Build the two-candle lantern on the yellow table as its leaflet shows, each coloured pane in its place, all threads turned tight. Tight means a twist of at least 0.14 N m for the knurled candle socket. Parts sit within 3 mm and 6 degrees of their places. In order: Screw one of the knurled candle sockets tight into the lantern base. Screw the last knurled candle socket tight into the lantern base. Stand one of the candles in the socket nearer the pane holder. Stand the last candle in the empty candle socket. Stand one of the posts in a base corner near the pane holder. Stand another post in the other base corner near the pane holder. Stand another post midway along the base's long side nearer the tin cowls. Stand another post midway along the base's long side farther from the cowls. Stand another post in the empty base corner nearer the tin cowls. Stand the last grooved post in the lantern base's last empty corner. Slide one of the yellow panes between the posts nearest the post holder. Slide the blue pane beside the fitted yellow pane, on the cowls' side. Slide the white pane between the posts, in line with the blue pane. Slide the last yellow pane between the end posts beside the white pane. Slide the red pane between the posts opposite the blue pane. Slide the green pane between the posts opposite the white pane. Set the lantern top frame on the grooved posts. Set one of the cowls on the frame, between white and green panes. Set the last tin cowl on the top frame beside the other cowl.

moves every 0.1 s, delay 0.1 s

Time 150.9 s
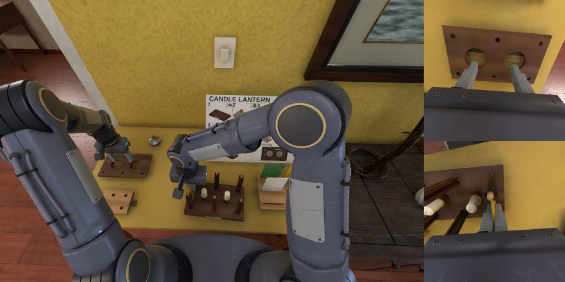C551 R483660321500600500401500511002e536548298 L406669357500600500400500504060e424555305

hold
R501498499
hold
hold
hold
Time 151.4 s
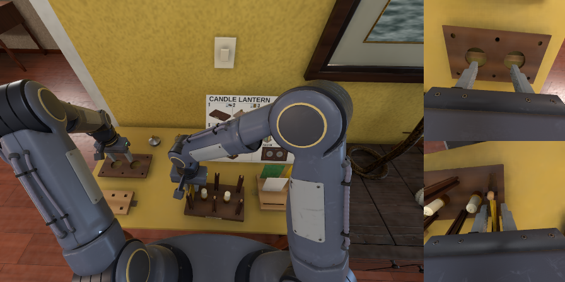C552 R483660320500600500401500511023e536548297 L406669356500600500400500504060e424554304

R501491499
R501481499
R502469499
R504461499500498500500
R515461498500494500500
